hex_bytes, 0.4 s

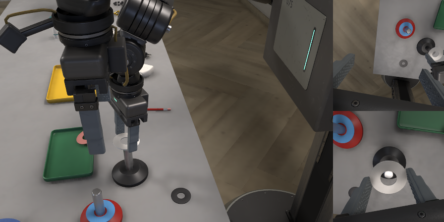R -99 485 569, -9 99 -5, -49 0 87, 59. L -98 279 373, 0 100 0, -8 0 100, 110. Camera 603, -1 59 81, 100 2 0

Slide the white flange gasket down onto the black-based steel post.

7DB7ED91A8008008008D38007FF800800800800000
